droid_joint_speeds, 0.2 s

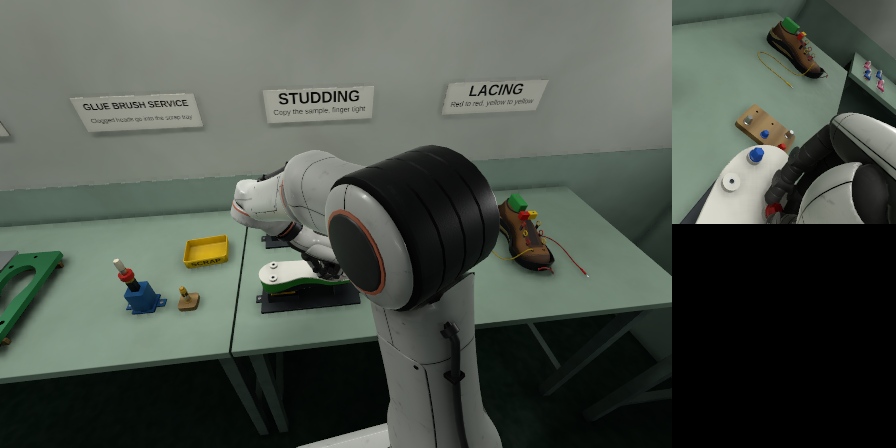R joints -22 15 111 -61 87 104, 532 49 140, 1 1 -100, -2 -100 -1, 0, tips 20 55 176, 33 81 178, 8 68 174, -14 61 80, -31 60 72. Torso joints 538. Base. Camera 23 139 761, 73 -17 -67, -22 -97 0

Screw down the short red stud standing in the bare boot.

[0.21, 0.62, -0.87, 0.24, 1.28, 0.64, 1.00, 0.000, 0.000, 0.000, 0.000, 0.000, 0.000, 0.000, 0.000, 0.000, 0.000, 0.000, 0.000, 0.000, 0.000, 0.000, 0.000, 0.000, 0.000, 0.00]
